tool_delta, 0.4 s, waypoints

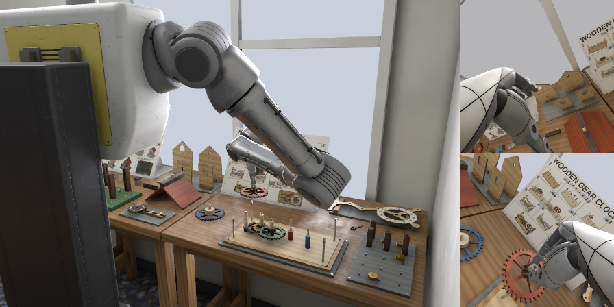R 76 469 1182, -1 100 1, 16 -1 99, 1, tips 17 38 134, 18 62 135, 7 49 68, -12 47 60. L -285 236 1385, 0 100 0, -33 0 -94, 104, tips 9 10 133, 25 -112 135, 6 -113 135, -11 -113 131. Base. Camera 607, -1 29 96, 100 2 0

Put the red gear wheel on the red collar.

R405394501500498557499t501515495i502486494m500499501r500500500 L500499501 B500500500
